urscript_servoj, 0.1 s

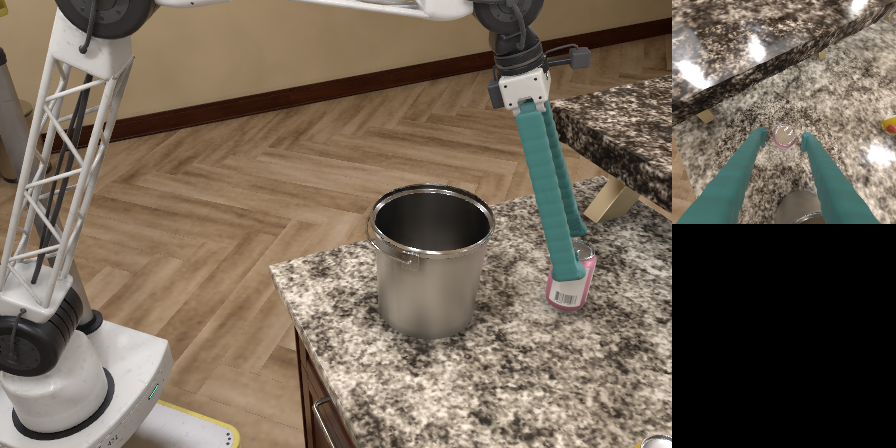R joints -20 22 76 -7 61 -161, 985 299 118, 37 2 -93, 6 -100 0, 93. Torso joints 180. Camera 960 -566 726, -33 75 -58, 92 38 -3
servoj([-0.3576, 0.3885, 1.3285, -0.1207, 1.0649, -2.8052])
rq_move(131)
set_torso([0.180])

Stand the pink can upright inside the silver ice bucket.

servoj([-0.3537, 0.4018, 1.3559, -0.1202, 1.0187, -2.8047])
rq_move(136)
